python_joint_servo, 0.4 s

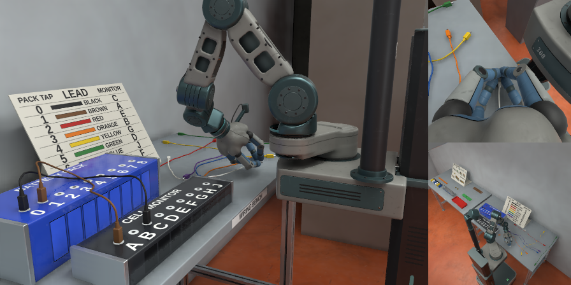R joints -67 53 30 138 47 40 -114, 282 -16 45, -39 -66 -64, -38 75 -54, 3, tips 0 -6 157, 10 0 158, 0 17 155, -17 0 155. Torso joints 593. Base. Camera -119 1043 360, 45 -87 -23, -89 -46 -1
arm.servo_j([-1.163, 0.932, 0.529, 2.410, 0.820, 0.704, -1.985])
arm.gripper.move(0.003)
arm.move_thumb(0.000, -0.006, 0.157)
arm.move_index(0.010, 0.000, 0.158)
arm.move_middle(0.000, 0.017, 0.155)
arm.move_ring(-0.017, 0.000, 0.155)
torso.move(0.593)
base.move(0.000, 0.000, 0.000)

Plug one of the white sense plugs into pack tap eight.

arm.servo_j([-1.157, 0.919, 0.502, 2.413, 0.840, 0.729, -2.010])
arm.gripper.move(0.000)
arm.move_thumb(0.000, 0.016, 0.141)
arm.move_index(-0.023, 0.000, 0.133)
arm.move_middle(0.000, -0.011, 0.136)
arm.move_ring(0.011, 0.000, 0.137)
